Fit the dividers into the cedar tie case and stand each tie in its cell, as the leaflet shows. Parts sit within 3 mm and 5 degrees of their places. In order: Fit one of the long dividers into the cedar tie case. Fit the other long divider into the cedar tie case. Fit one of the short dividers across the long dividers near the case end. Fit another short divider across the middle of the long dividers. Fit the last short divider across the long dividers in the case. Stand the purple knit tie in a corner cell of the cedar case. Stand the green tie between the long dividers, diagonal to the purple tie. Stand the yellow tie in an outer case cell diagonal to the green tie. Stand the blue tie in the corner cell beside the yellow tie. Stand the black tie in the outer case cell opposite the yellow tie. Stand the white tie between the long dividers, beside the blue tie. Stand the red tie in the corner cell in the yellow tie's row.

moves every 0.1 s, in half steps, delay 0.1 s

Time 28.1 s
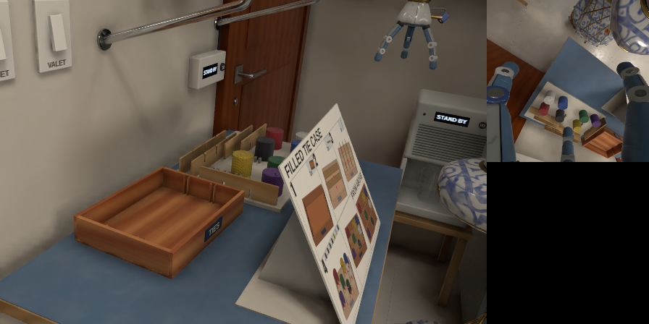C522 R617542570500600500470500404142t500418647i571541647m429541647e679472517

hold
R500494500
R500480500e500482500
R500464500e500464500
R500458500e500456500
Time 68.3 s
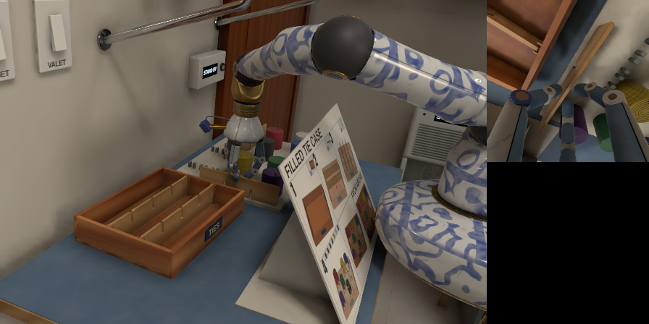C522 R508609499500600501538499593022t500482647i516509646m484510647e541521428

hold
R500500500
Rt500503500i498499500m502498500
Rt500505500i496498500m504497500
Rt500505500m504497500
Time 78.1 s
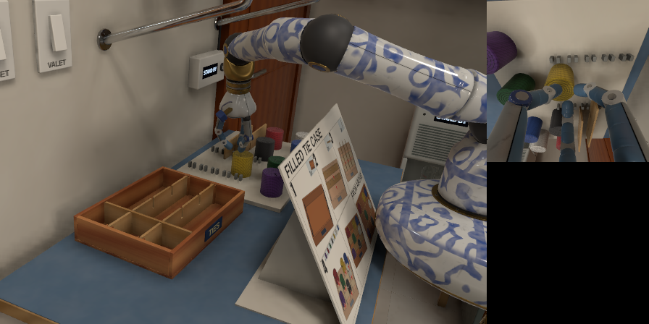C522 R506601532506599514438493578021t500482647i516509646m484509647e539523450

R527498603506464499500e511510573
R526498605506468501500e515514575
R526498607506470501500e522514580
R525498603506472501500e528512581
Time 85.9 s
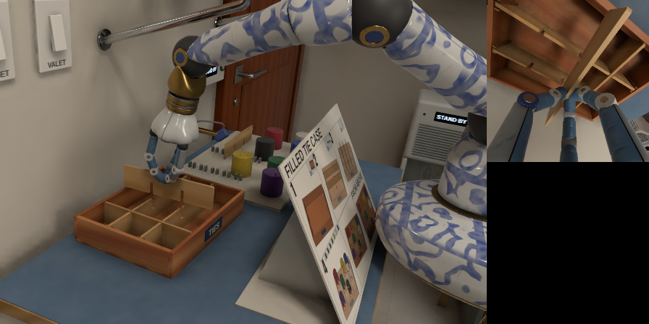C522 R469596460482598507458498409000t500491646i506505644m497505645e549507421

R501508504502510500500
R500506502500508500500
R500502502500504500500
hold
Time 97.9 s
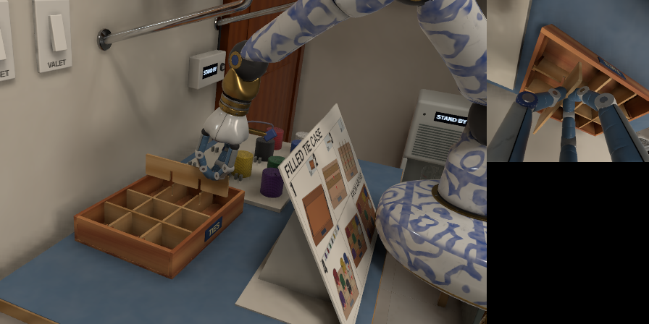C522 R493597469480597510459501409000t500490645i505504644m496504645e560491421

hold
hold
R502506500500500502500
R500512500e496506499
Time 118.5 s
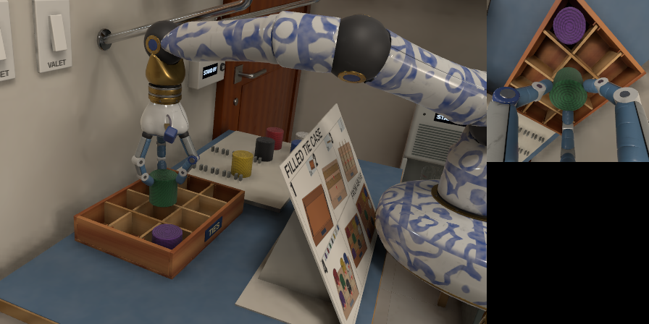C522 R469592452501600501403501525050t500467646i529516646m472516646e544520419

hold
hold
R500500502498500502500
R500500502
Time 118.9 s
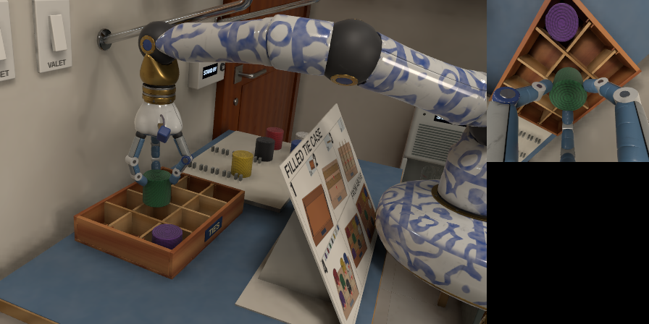C522 R467592452500600500403500525050t500467646i529516646m471516646e542522423

hold
R502502500
R502520500500502500500
R502540500502502502500
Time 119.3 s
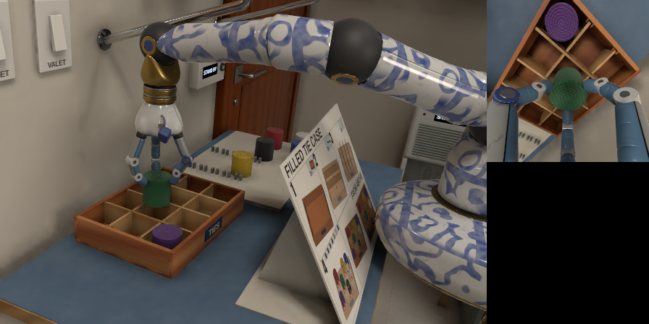C522 R467593452500600500403500525050t500467646i529516646m471516646e542522422

R502552500
R502556500500500500500e493530493
R500548502
R498534502t500511497i486491495m515491495
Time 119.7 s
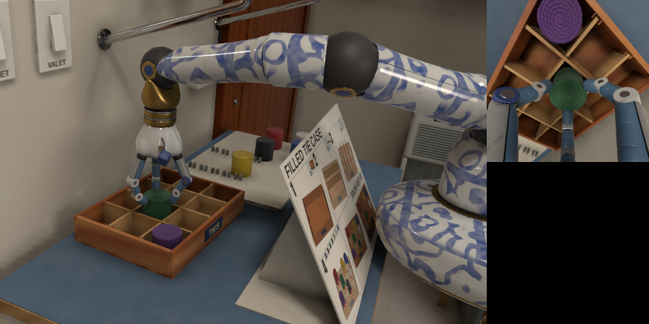C522 R467604452500600500403500526050t500467646i529516646m471516646e541526421

R500516500t500504499i495497499m505497499
Rt500499500i501500500m499500500
Rt500499500i501501500m499501500
Rt500498500i501501500m499501500
Rt500498500i501501500m498501500
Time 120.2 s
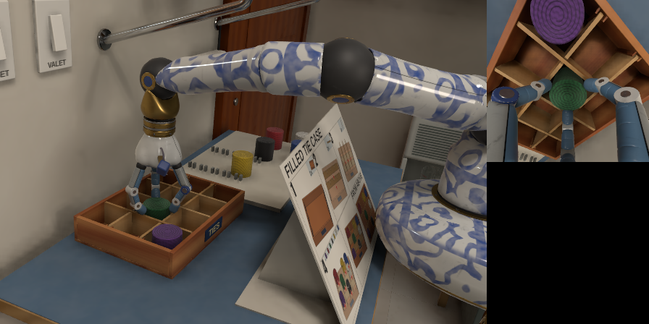C522 R467608452500600500403499526054t500465646i530517647m470517647e541529421

Rt500496500i503502500m497502500
Rt500497500m497502500
hold
hold
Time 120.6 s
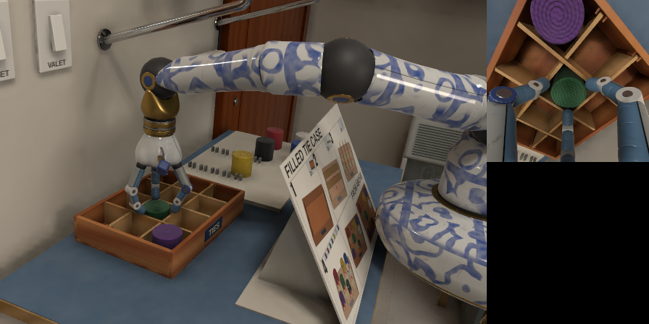C522 R467608452499600500403499526061t500461646i533519647m467519647e541529421

hold
hold
R505474503t500496500i503502500m497502500
R512452512
R538458535500504500500t500497500
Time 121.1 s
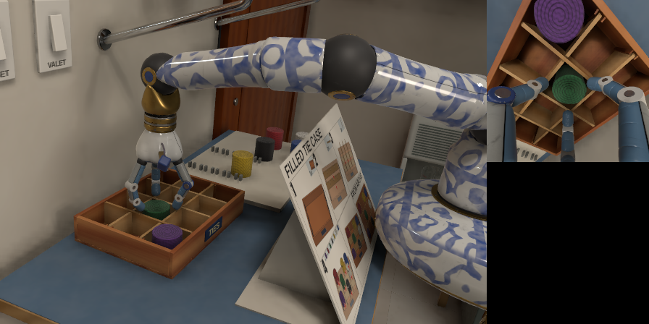C522 R468602453499600500403499526066t500459646i535520647m465520647e542525420

R563480559500510500500e518458485
R577492569500510498500e516466487
R580496575502510498500
R579498581502512498500
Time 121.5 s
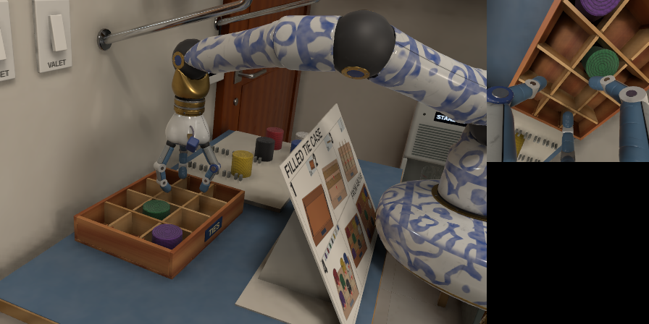C522 R481600465499600500405499532068t500458646i536521647m464521647e545518418

R575500584500512498500
R568500591500510498500e498484531
R561500596502510498500e492494540
R551500602502512498500e488500552
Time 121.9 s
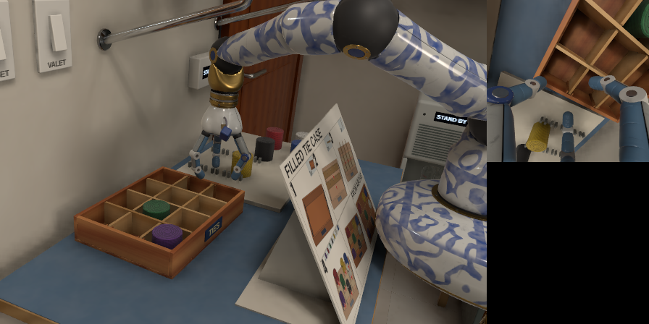C522 R497600484499600500408499540068t500458646i536521647m464521647e546512423

R542500603500512500500e487502565
R534500606500510500500e487510573
R528500609500510498500e486518581
R522500608502510500500e490518582
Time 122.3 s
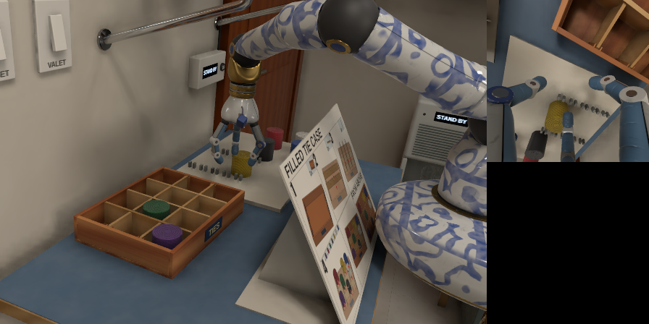C522 R506600507500600500412500547068t500458646i536521647m464521647e543512437

R522500604502510500500e494520582
R519504584500508500500e498522567
R513508559500506502500
R504506530
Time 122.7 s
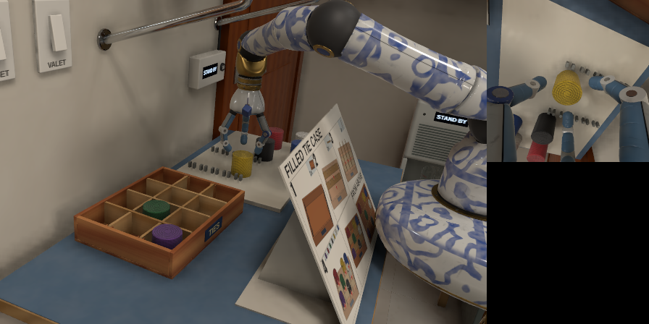C522 R510600527500600499415501553068t500458646i536521647m464521647e542517454

hold
hold
hold
hold
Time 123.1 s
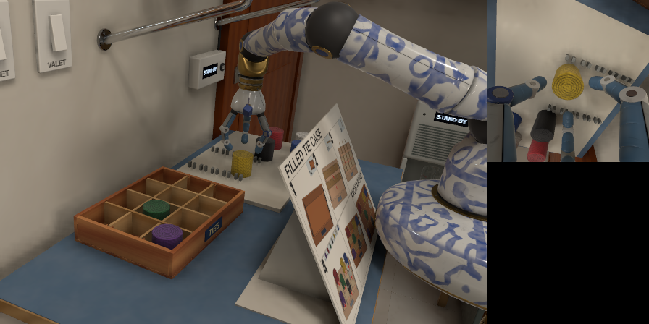C522 R510601530500600500415500553068t500458646i536521647m464521647e542518457

hold
hold
R500500498
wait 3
R500514500502500498500
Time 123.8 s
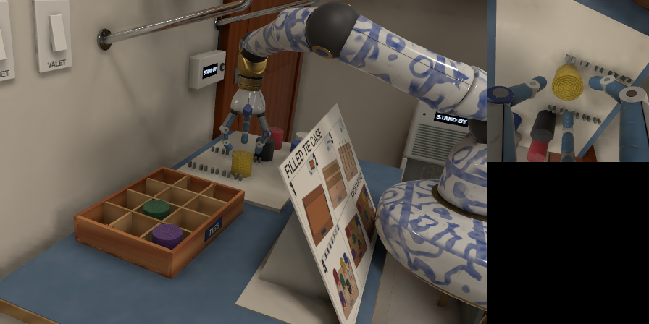C522 R510601529500600500415500553068t500458646i536521647m464521647e542518457

R500526502
R498530502
R500526500
R500516500
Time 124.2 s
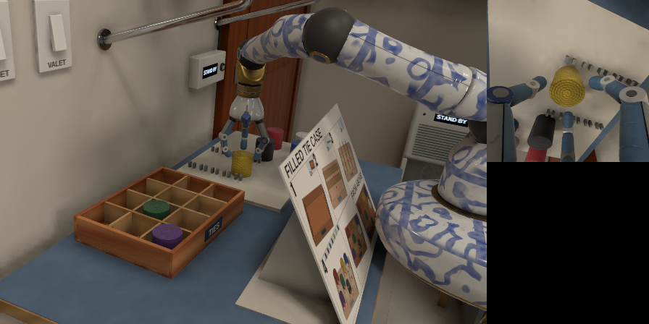C522 R510607530501600501415500553068t500458646i536521647m464521647e541521458

hold
R500500500
Rt500503500i498498500m503498500
Rt500508500i496497500m505497500
Rt500505500
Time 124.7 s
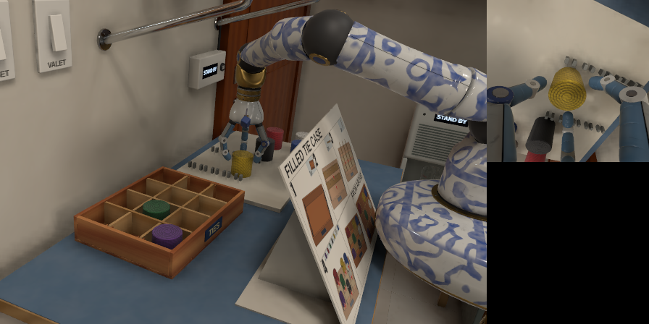C522 R510608530501600501415500553068t500458646i536521647m464521647e541521458

Rt500505500i495498500m505497500
Rt500504500i495498500m505497500
Rt500501500i498499500m501499500
Rt500509497i488493496m512493496
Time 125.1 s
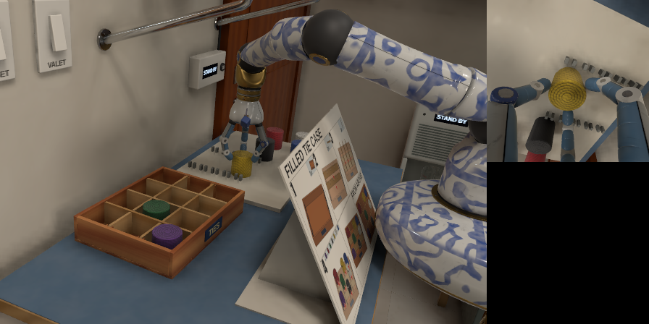C522 R510608530501600501415500553055t500465647i531518647m470518647e541521458

Rt500522492i474485488m527484487
Rt500530487i464479479m536479478
Rt500528488i467481481m533481480
Rt500525489i470482483m531482483
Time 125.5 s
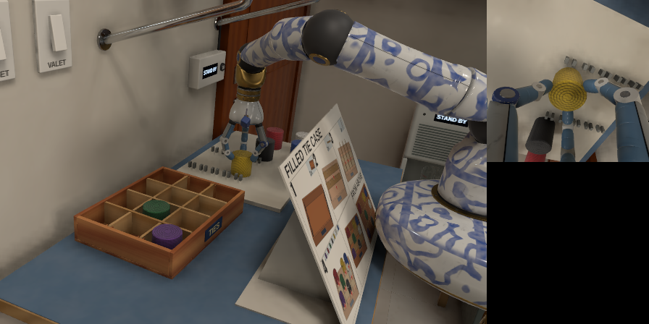C522 R510608530501600501415500553049t500467646i528516646m472516646e541521458

Rt500523491i472484486m528484486
Rt500521492i473484487m527485487
R500496500t500520492i474485487m526485487
R498484498500500498500i475485488m525485488
R491472495t500520493
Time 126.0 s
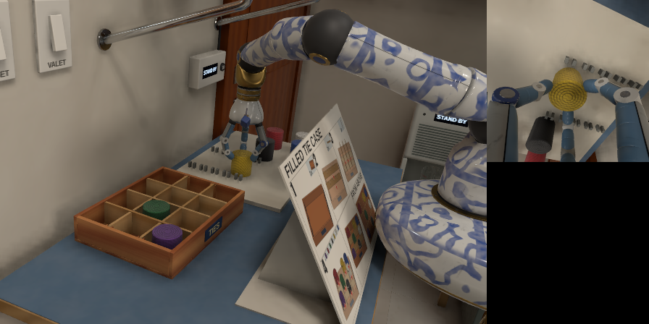C522 R510607530501600501415500553049t500467646i529517646m472516646e541521458

R472472488501498494500
R448478477501496490500
R428480466498496488500e491534509
R419476457495496491500e491540524
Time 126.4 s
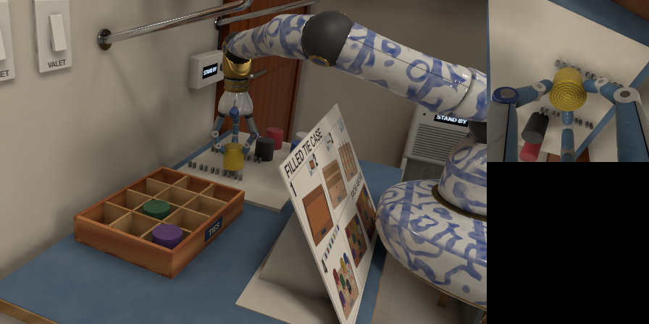C522 R502602526506600501415505552049t500467646i529516646m472516646e541522457

R417472448491498495500m524486488
R423470443490500499500m524486489
R426472434489502506500t500520493i476486489
R429476428487502510500
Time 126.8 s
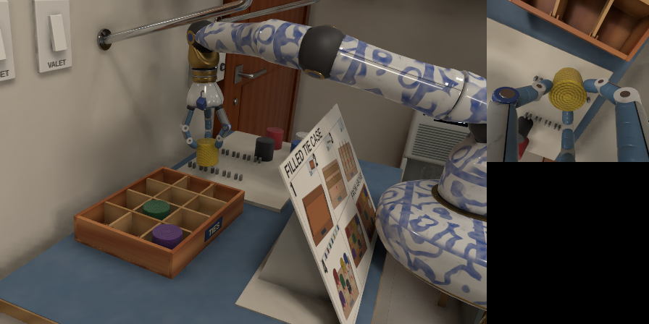C522 R483595512510599494415511551049t500467646i529516646m472516646e540530464

R434482423488500512500
R437486418488500514500
R443488415488500516500
R447486417488502516500
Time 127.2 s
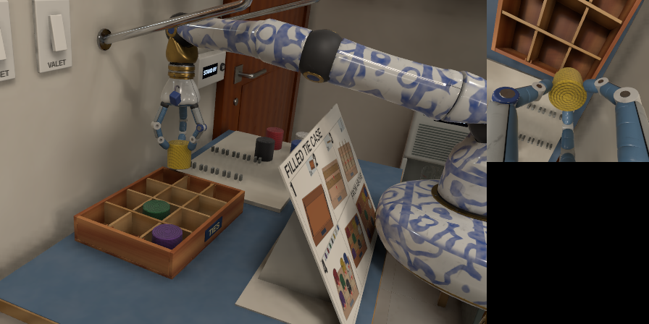C522 R470592496502599488414508550049t500467646i529516646m472516646e540531464

R457486428490502514500
R466492446492502511500
R476500461493502509500
R484504472e499502480
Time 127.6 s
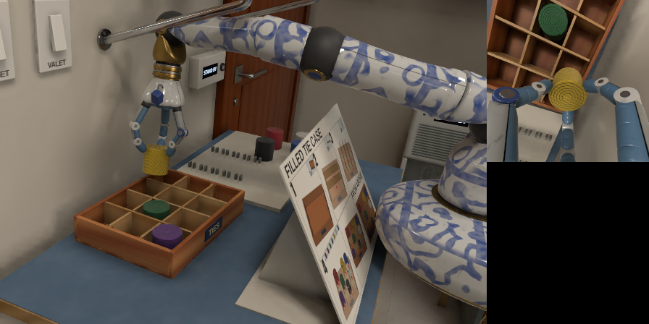C522 R461590482493598481414504551049t500467646i529516646m472516646e539529458

R492504485499500504500e496502484
hold
hold
hold
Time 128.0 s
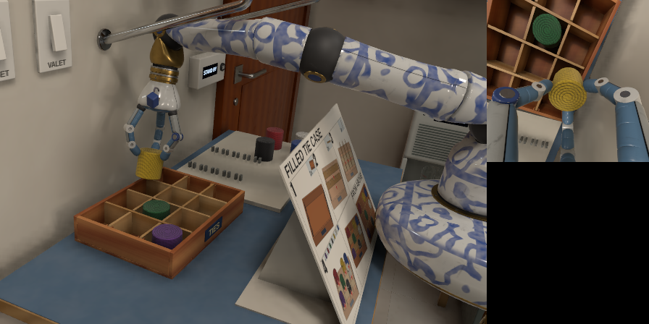C522 R460591479491598480414502551049t500467646i529516646m472516646e538529455

R502516498
R504532497502502500500
R503544495506502497500
R499544492510500497500
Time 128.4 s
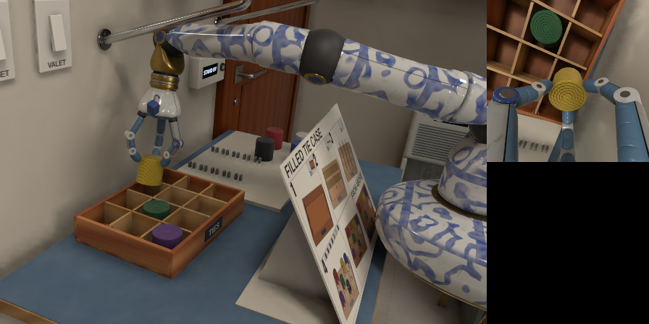C522 R460596479491598481414502552049t500467646i529516646m472516646e538529454

R499534492512500496500
R499520492514500496500
R497514492514500496500
R497514492514500496500
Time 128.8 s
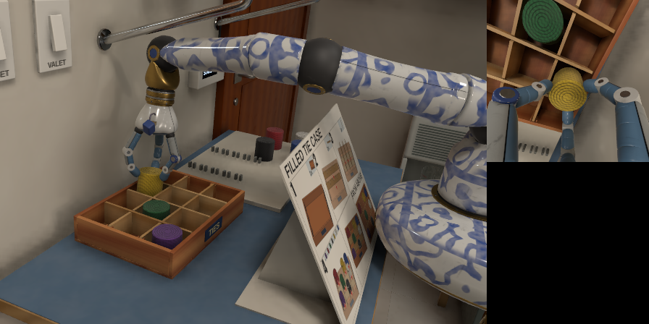C522 R460603477494599490414500552049t500467646i529516646m472516646e537533450

R499514494514500496500
R499512494512500496500
R497514496510500499500
R498516498508500499500t500515495i482489493m518490493
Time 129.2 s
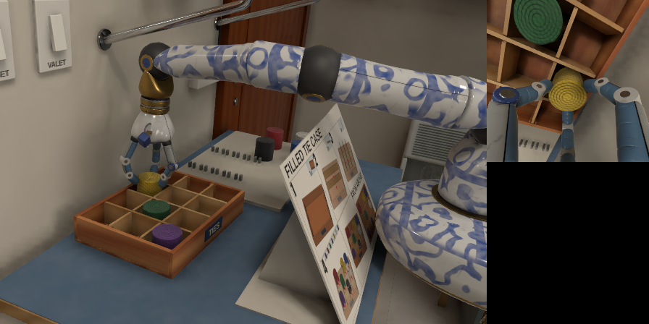C522 R459606476497600499414498551049t500467646i529516646m472516646e536536447

R500510498t500505498i494496498m506496498
Rt500499500i501500500m499500500
Rt500499500i501501500m499500500
Rt500499500i501501500m499501500
Rt500498500i501501500m499501500
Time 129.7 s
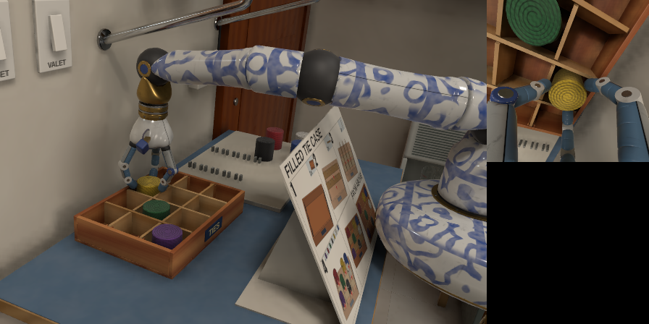C522 R459608476497600502414497551054t500465646i531518646m470517646e536537445

Rt500497500i503501500m497502500
Rt500497500
Ri502501500m497502500
Ri501501500
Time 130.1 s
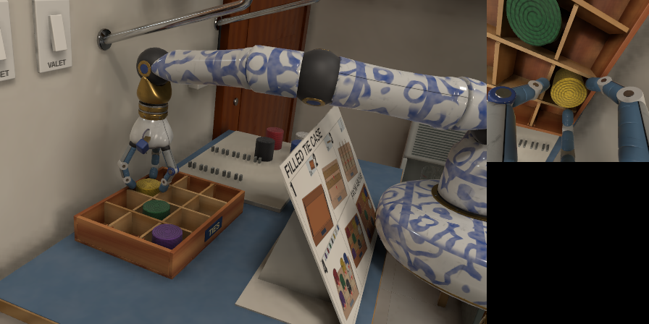C522 R459608476497600502414497551060t500462646i533519646m467519646e536537445

Ri501501500
hold
Rt500499500
Rm499500500
hold
R500498500t500497500i503502500m497502500
R500490500498500502500
R504482501499500504500
R515482508
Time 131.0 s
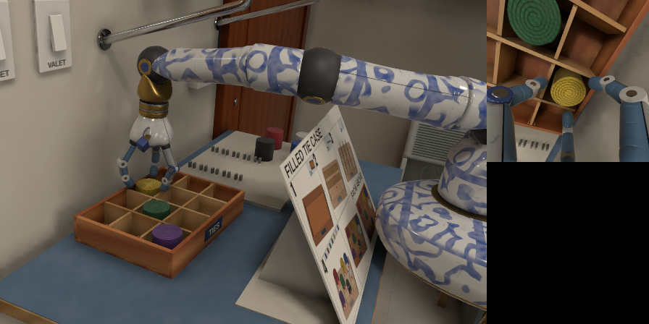C522 R459606476496600501414496551067t500458646i536521646m464521646e536536445

R529486516500498502500e507470465
R554490534497498509500e513450450
R580490547494496515500
R595494557496496515500
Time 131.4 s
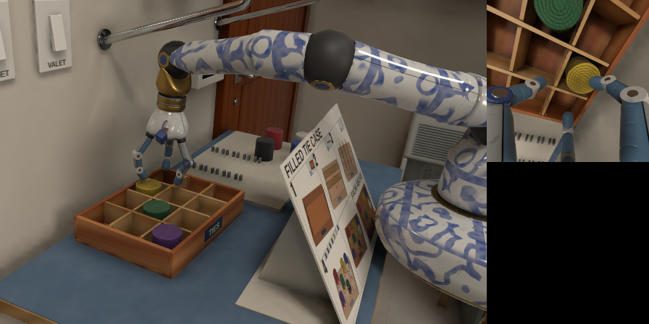C522 R470603483488599498414491550069t500458646i537521646m464521646e539523435

R598498560498496510500
R596500563499494504500e518452511
R593498567500492500500e511468523
R589496570501492496500e506478529
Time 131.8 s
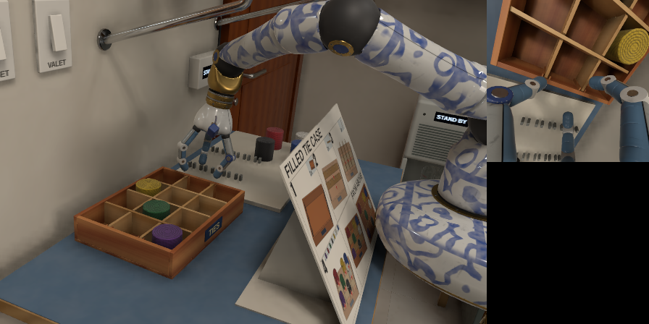C522 R488603495482598496413486547069t500458646i537521646m464521646e543513435

R588496574503492491500e505484536
R586496576504490489500e502492542
R582496577504490489500e503494544
R580494579505490491500e503496550
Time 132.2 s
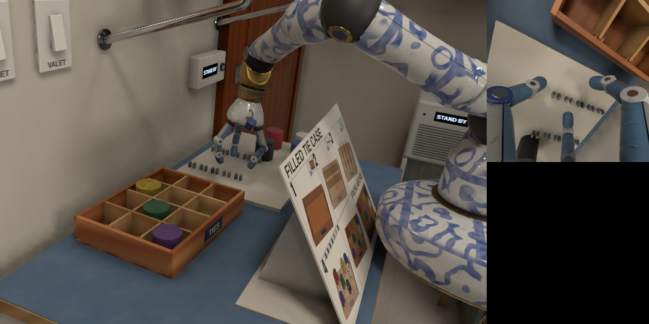C522 R510602513488599498409490540069t500458646i537521646m464521646e545508445

R579494581503490491500e504500554
R579494585503490491500e505502560
R577494584503490493500e507502562
R575494584503490493500e510506565
